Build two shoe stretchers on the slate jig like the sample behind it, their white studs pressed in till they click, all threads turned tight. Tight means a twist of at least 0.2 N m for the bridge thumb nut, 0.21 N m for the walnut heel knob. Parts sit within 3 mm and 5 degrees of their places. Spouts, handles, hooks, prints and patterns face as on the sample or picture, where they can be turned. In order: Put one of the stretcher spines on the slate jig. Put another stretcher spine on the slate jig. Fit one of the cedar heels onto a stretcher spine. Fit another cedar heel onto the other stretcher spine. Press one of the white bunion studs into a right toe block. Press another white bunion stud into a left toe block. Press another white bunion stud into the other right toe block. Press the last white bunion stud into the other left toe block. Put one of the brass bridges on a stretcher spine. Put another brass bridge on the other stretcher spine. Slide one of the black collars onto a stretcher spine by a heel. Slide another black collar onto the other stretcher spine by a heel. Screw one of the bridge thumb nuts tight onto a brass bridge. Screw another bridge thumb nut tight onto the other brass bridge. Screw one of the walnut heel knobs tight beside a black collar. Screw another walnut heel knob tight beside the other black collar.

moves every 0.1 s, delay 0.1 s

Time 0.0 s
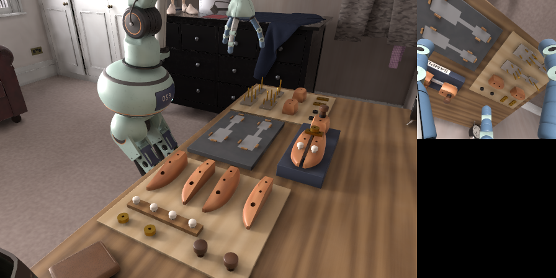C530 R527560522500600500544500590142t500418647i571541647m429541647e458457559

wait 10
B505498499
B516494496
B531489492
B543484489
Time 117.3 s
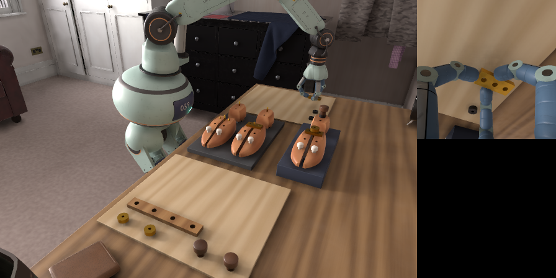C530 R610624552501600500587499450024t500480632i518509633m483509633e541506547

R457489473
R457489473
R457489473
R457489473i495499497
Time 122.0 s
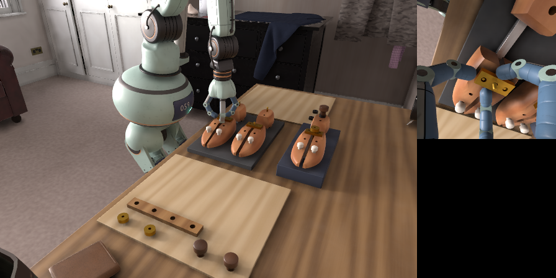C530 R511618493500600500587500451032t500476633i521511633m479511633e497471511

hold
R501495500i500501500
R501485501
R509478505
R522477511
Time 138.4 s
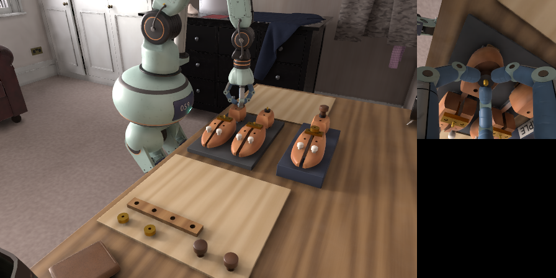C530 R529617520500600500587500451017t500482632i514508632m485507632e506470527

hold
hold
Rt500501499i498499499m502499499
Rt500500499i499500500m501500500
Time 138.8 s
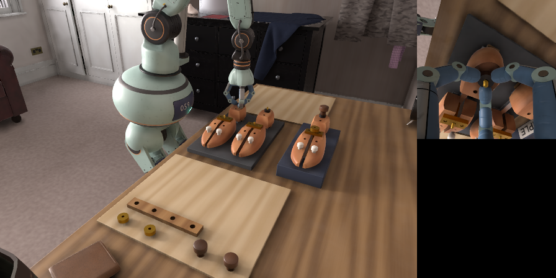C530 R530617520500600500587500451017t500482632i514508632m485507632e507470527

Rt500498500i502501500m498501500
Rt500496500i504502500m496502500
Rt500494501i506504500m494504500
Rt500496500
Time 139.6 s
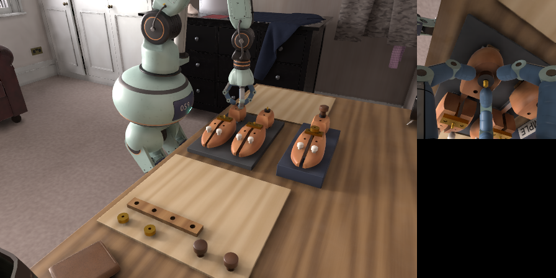C530 R530617520500600500587500451032t500476632i520512632m479512632e506470527

R499472499
R497461497
R493460490
R488465479
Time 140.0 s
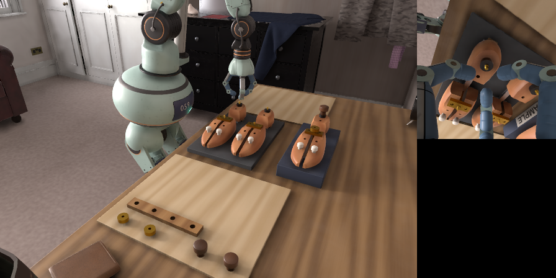C530 R529605519500600500587500451032t500476632i520512632m479512632e495463531

R486475476
R489483480
R494491488
R497497495
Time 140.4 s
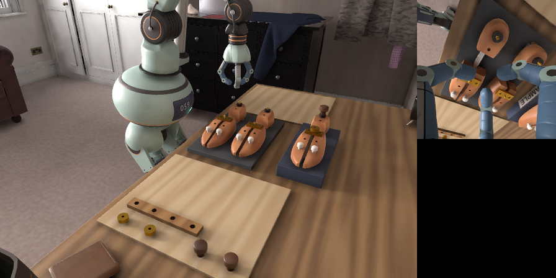C530 R524593510500600500587500451032t500476632i520512632m479512632e481458534

hold
hold
hold
Rt500498502i502501502m498501502
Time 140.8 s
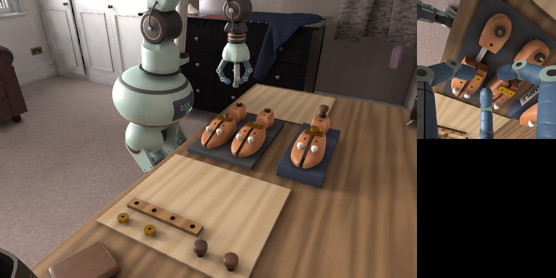C530 R523593509500600500587500451032t500476632i520512632m479512632e480457534

Rt500486511i513507511m487507511
Rt500467516i531518516m469518516
Rt500455512i541523512m459524512
Rt500459503i536521503m464521503
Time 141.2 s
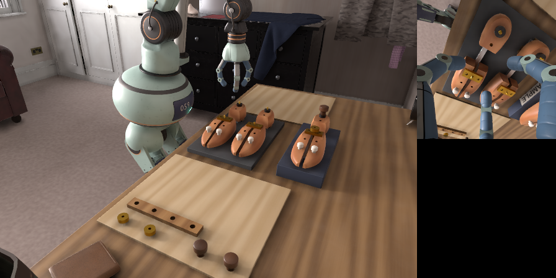C530 R523593509500600500587500451081t500452647i542524647m458524647e480457534

Rt500475498i522512498
Rm491505497
hold
Ri501501499
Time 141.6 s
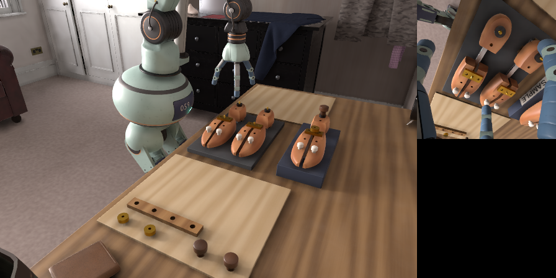C530 R523593509500600500587500451142t500419647i571540647m430540647e480457534

B500499500
B500496500
R500500500 B500492500
B500487500
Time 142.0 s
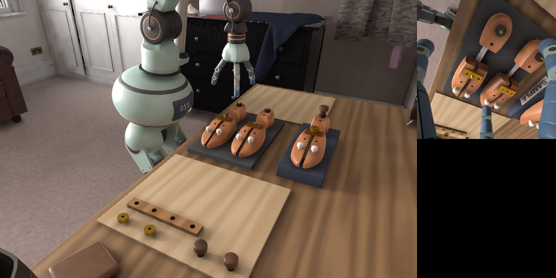C530 R522593508500600500587500451142t500418647i571541647m429541646e480457533

B500482500
B500479500
B500476500
B500472499
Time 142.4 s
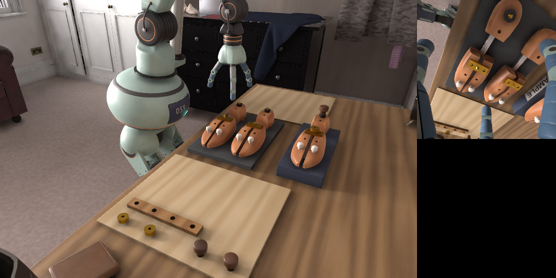C530 R518593501500600500587500451142t500418647i571541646m429541646e476457527

B500469499
B500467500
B500466500
B500464500
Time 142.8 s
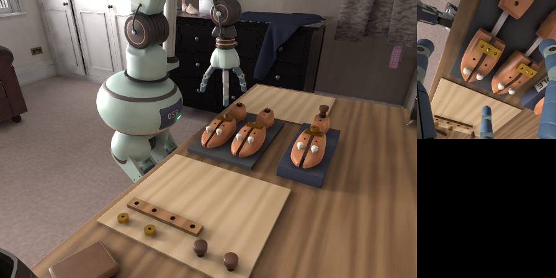C530 R512593489500600500587500451142t500418647i571541646m429541646e470457515

B500464500
B500463499
B500463499
B501463500
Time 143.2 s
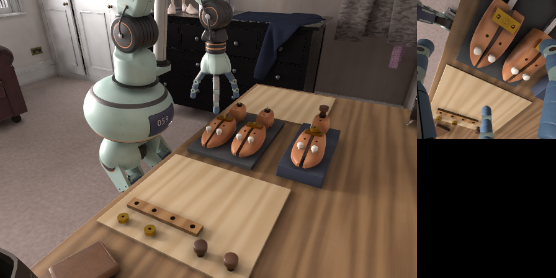C530 R504593475500600500587500451142t500418647i571541646m429541646e462457501

B501466500
B500468500
B500470499
B500472499
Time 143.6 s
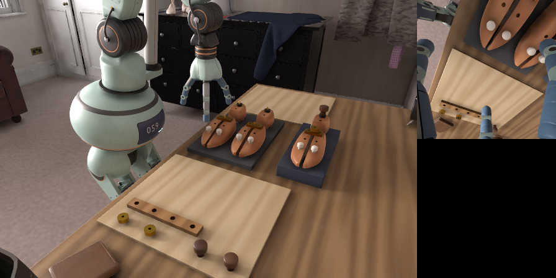C530 R496593461500600500587500451142t500418647i571541646m429541646e455457488

B500476500
B500479500
B500483500
B500488500
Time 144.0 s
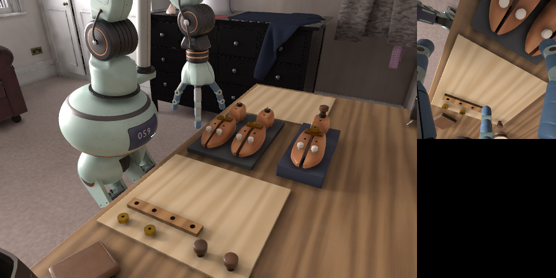C530 R491593452500600500587500451142t500418647i571541646m429541646e449457478

B500492500
B500496500
hold
hold
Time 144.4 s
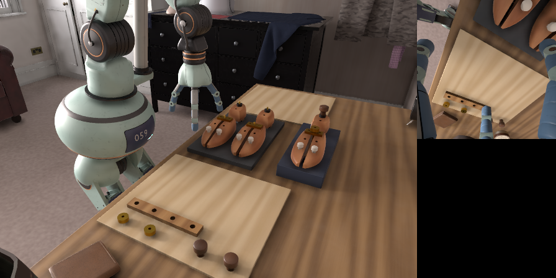C530 R490593450500600500587500451142t500418647i571541646m429541646e447457475

hold
hold
R498502494500496500500t500502500i498499500m503499500
R496504488500491500500t500512500i489494500m511494500
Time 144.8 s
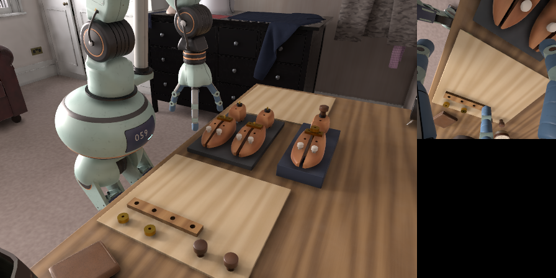C530 R490593450500600500587500451142t500418647i571541646m429541646e447457475

R495506482500487500500t500512500m511494500
R494508478500484500500t500510500i490494500m510494500
R493509475500483500500t500506500i490494500m510494500
R492510473500483500500t500505500i490494500m510494500
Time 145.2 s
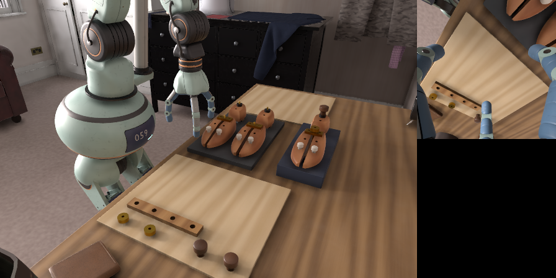C530 R487596441500600500596500471119t500432647i559534647m442533647e450459471

R491510472499483500500t500505500i490494500m510494500
R491510472499482500500t500507500i490494500m510494500
R492509473499482500500t500508500i490494500m510494500
R492509473500483500500t500509500i490494500m510494500
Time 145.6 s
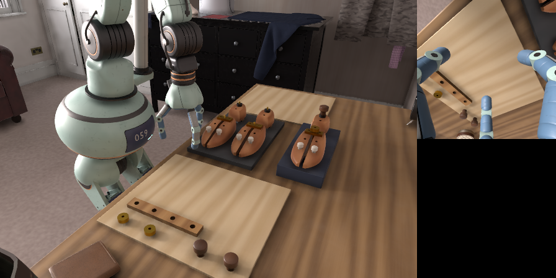C530 R483600429500600500600500497094t500440647i546526647m455526647e453462463

R492510472500483500500t500509500i490494500m510494500
R491510473499483500500t500509500i489494500m510494500
R492510473499483500500t500508500i489494500m510494500
R492509473499483500500t500511500i489494500m510494500
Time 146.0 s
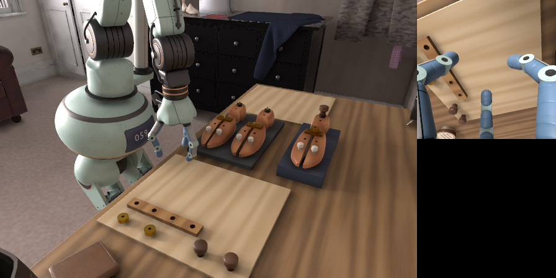C530 R479605417500600500597500523068t500451647i533519647m467519647e455465455

R492510473499483500500t500512500i495497500m505497500
R492510473499483500500t500513500i496498500m504498500
R491510472500483501500t500509500i499499500m501500500
R491509472500483501500t500503498i493496498m507496498
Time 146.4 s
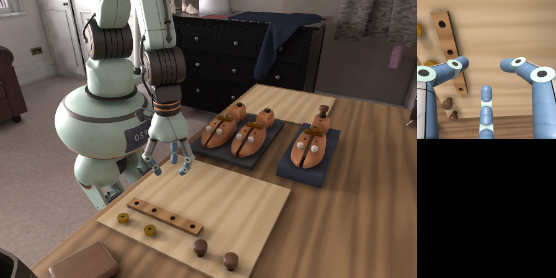C530 R475609405500600500588500548046t500466647i526515647m474515647e456470446

R492509473499483500500t500505500i499499500m501499500
R492510473499483500500t500504499i497498499m503498499
R491510473500483500500t500507499i494497498m505497498
R491510472500483500500t500501500i502501500m498501500
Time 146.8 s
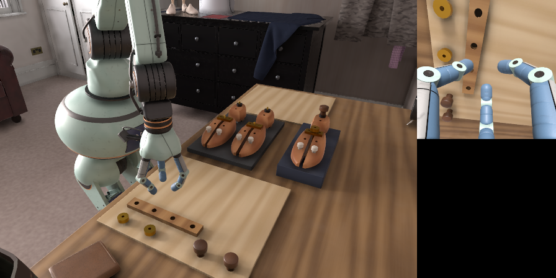C530 R471613393499600500572500569037t500472646i522513646m478513646e456475437

R492510472499483500500i503502501m497502501
R492509473499483500500
R492508475499483500500
R493508479500484500500
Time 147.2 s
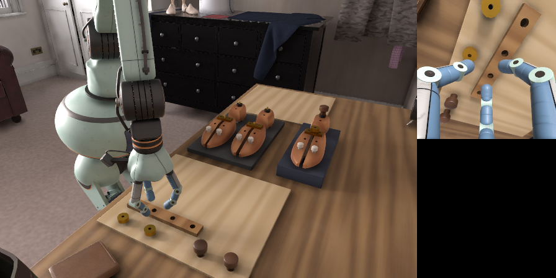C530 R467618380500600500551500586039t500472646i523514646m476514646e454481429

R495507484500487500500
R497505489499492500500
R499502495499496500500
hold
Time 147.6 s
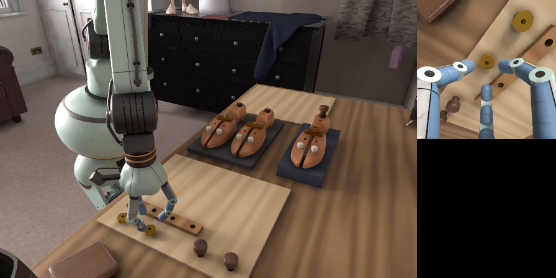C530 R465620374500600500536500593039t500472646i524514646m476514646e453486424

R500500500
hold
R500502500
R499509500
R498517500
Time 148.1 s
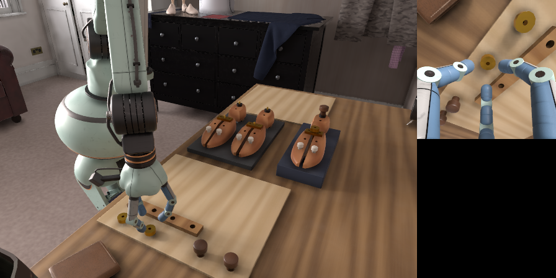C530 R465621374500600500536500593039t500472646i524514646m476514646e453486423

R498520500
R499518500
R500510500
hold
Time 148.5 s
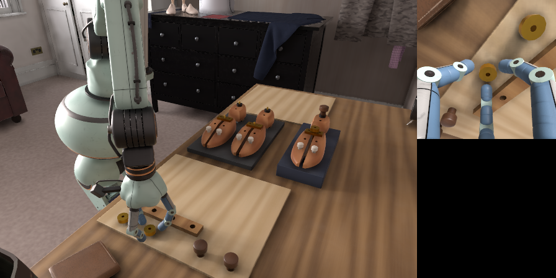C530 R464628374500600500536500593039t500472646i524514646m476514646e454491419

hold
Rt500505500i496498500m504498500
hold
Rt500505500i496498500m504498500
Rt500505500i496497500m504498500
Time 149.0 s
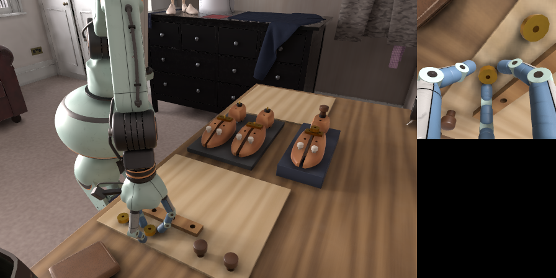C530 R464629374500600500536500593033t500476646i521512647m479513646e454492419

Rt500505500i496497500m504498500
Rt500505500i496497500m504498500
Rt500505500i498499500m504497500
Rt500501499i498499499m501499499
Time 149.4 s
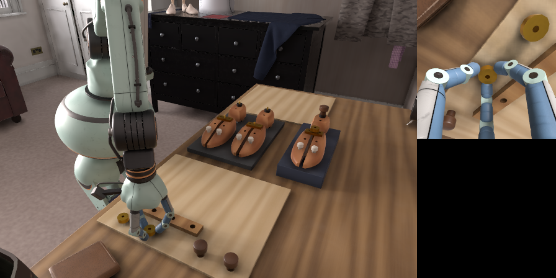C530 R464629374500600500536500593024t500481647i518510647m482511647e454492419

Rt500503498i493497497m505497497
Rt500506497i490495495m509495495
R500499500
R501490501500496500500m508496497
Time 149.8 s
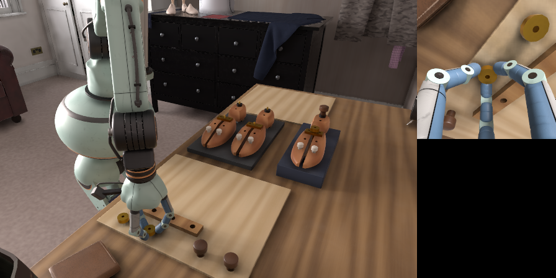C530 R464629374500600500536500593022t500482646i517509647m483510646e454492419

R503481505500491500500
R511479517500487500500
R520482529501484500500
R525487536501483500500
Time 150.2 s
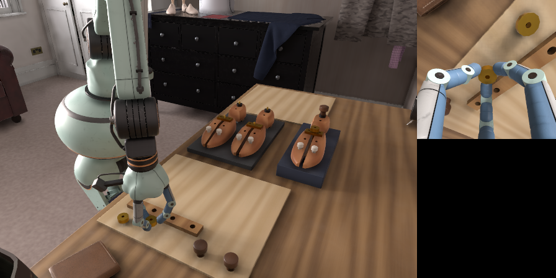C530 R466623377500600500524500597021t500483646i517509646m483510646e455486424

R526492539500483500500
R526494539500483500500
R527494540501483500500
R527494539501483500500
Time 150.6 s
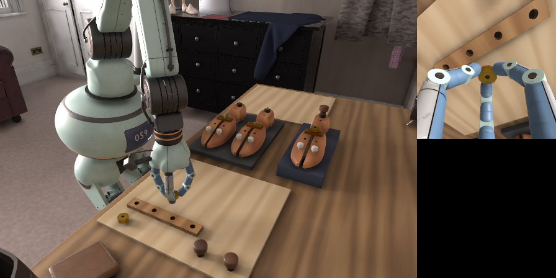C530 R478618394499600499498501600021t500483646i517509646m483510646e461480434

R526494539500483500500
R526494539500483500500
R527494539501483499500
R527494539501483499500
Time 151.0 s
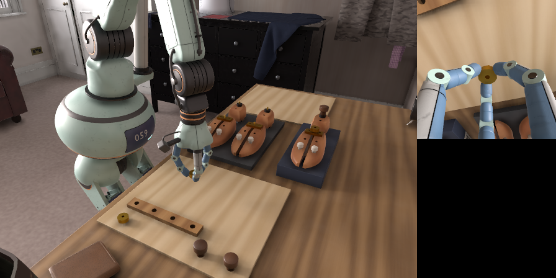C530 R490615411499600499472501596021t500483646i517509646m483510646e466475445

R527494539501483500500
R527494539501483500500i492495496m509497496
R526494539501483500500
R526494539501483500500
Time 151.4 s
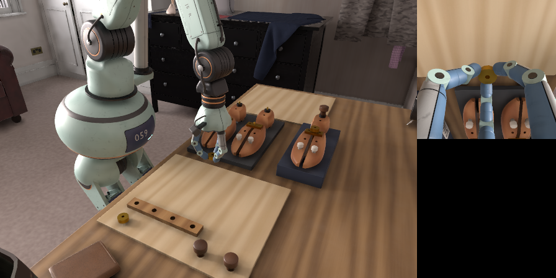C530 R503613428499600500447500585021t500483646i517509646m483510646e470473455

R527494539500483499500
R527494539500483499500
R526494539501484500500
R527493539501483500500
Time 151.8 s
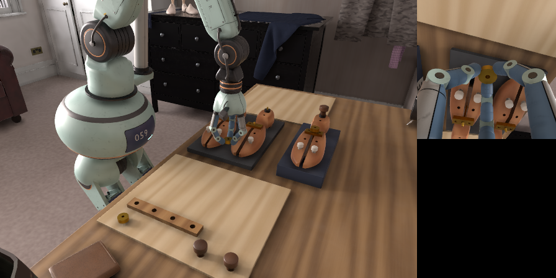C530 R515610446500600499427500568021t500483646i517509646m484510646e474472464

R528493539501483499500
R527494540501483500500
R526494539501483500500
R525494537500483500500
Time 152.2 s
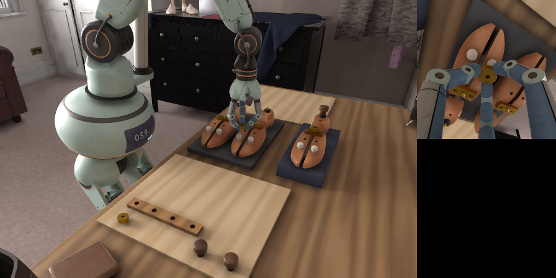C530 R528607463500600500412500547021t500483646i517509646m484510646e478473472

R523496533500484499500
R516502523501487499500
R508508512501491500500
R503507504
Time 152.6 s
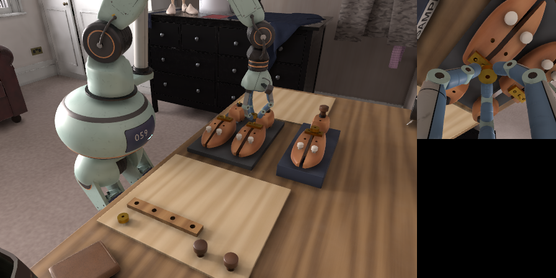C530 R537606476500600499404500527021t500483646i517509646m484510646e483475479

hold
hold
hold
R500503499i491497496m507496497
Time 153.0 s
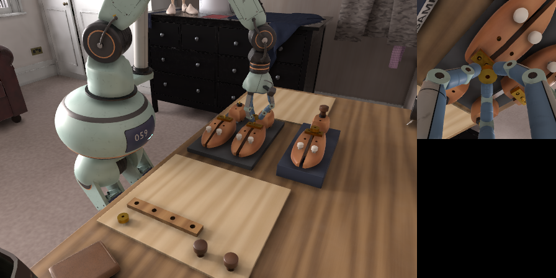C530 R538608478500600500402500522021t500483646i517509646m484510646e484476479

R501505499
R501506500
R500505500500499499500
R500505500
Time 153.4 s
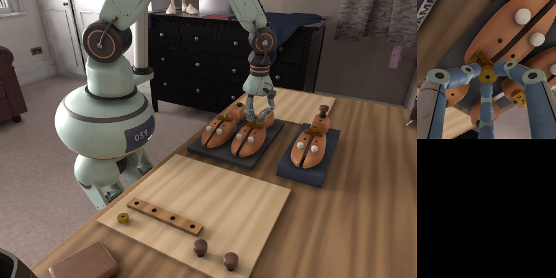C530 R538610478500600500402500522021t500483646i517510646m483510646e486477479

R500505500500500500500
hold
R500501500
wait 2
R500501499500523500500i492495497m509497497
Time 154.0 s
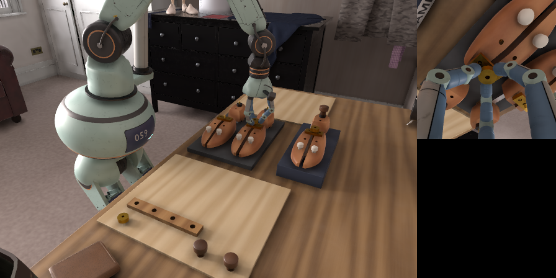C530 R538612478500600500402500521021t500483646i516510646m483510646e487478479

R499501499500546500500
R499501499500554500500
R499501499500555500500
R499501499500556500500
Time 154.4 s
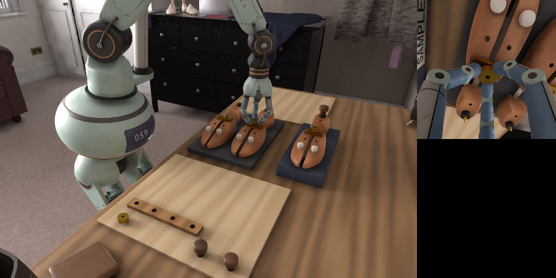C530 R538612478501600500427500569021t500483646i517509646m484511646e486478479

R499501499500555500500
R498501499500555500500
R498501500500555500500i491497496m507494496
R499501500501554500500
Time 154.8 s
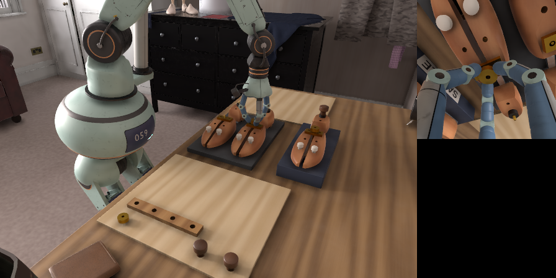C530 R538612477501600499504501600021t500483646i517509647m484511646e486478479

R499501500501556500500
R499501500500554500500
R499501501500554500500
R500501501500555500500
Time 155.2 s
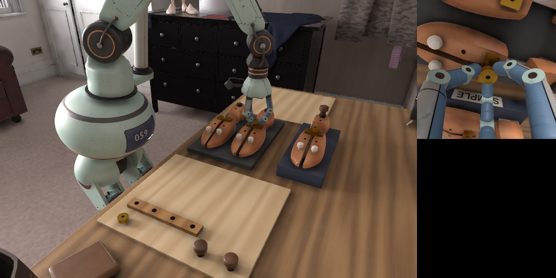C530 R537612478501600500576500565021t500483646i517509646m484511646e486478479

R500501501500555500500
R500501501500554500500
R500501501501555500500
R501501501501555500500
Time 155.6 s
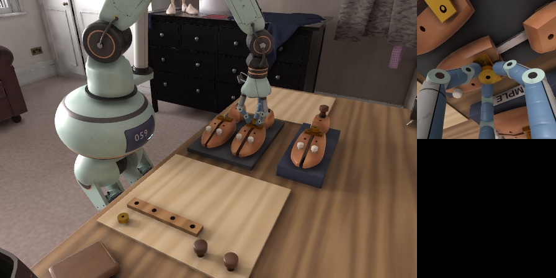C530 R537612478500600499599500488021t500483646i517509646m484511646e486478479

R501501500500554500500
R501501500500555500500i490498497m506493497
R501501500500555500500
R501501500500554500500
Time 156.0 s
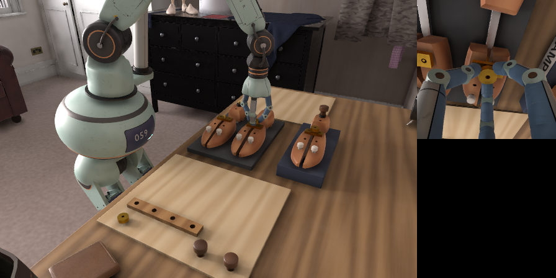C530 R538612478500600500557500418021t500483646i517509646m484510646e486478479

R501501500500555500500
R500501500500554500500
R500501499500556500500
R500501499500555500500
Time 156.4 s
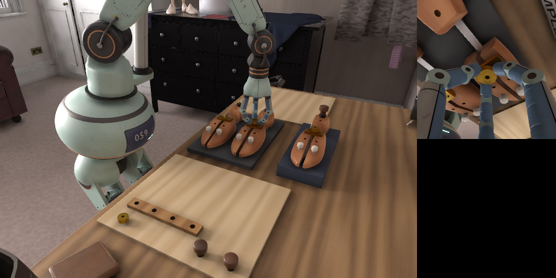C530 R538612478500600500478500402021t500483646i516509647m483509646e487478479

R500501499500555500500i492498496m508496496
R500501499500554500500
R500501499500551500500
R500501500500532500500
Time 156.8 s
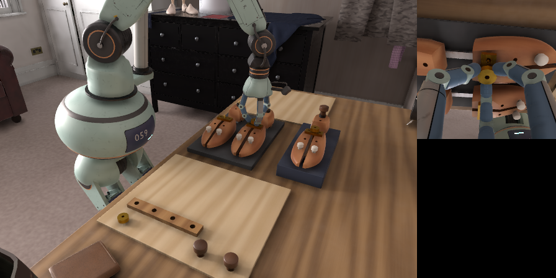C530 R538612478500600500413500451021t500482646i516509646m483510646e487478479

hold
R500500500500502500500
hold
hold
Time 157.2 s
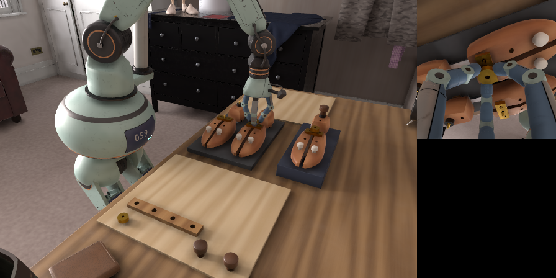C530 R538612478500600500403500478021t500483646i516509646m483510646e487478479

R500501500500497500500t500504498i494498498m506496498
R500501500500492500500t500501499i498499499m502499499
R500500500500476500500t500499500i501501500m499501500
R500500500500459500500t500497500i503501500m498502500
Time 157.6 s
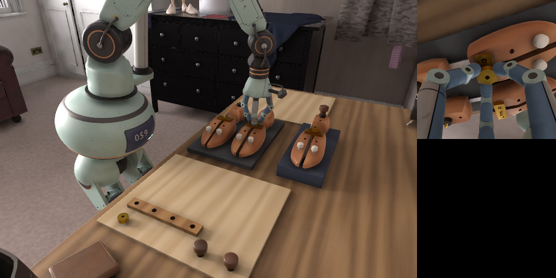C530 R538612478500600500403500474022t500482646i516509646m483510646e487478479

R499501501500450500500t500495500i505502500m496503500
R499501501500449500500t500493500i505502500m495504500
R500500500500449500500m498502500
R500499500500449500500
